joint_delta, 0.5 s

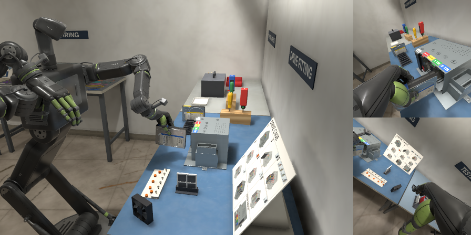R joints 58 102 -15 128 103 -88 35, 311 -368 379, 0 0 -100, 100 0 0, 96, tips 15 -12 123, 21 106 124, 4 106 125, -13 107 122, -28 104 102. L joints 101 8 -116 89 -109 100 -10, 538 91 147, 39 3 -92, -12 -99 -8, 14, tips 15 -32 124, 22 -62 125, 4 -60 126, -12 -59 122, -28 -58 109. Torso joints 421. Base. Camera 828 -1040 676, -21 91 -37, 98 21 -3

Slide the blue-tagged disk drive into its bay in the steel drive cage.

R501501499500501501500500 L486489492458485484493486t499470487i499517494m500511496r500504499l500500500 B500500500
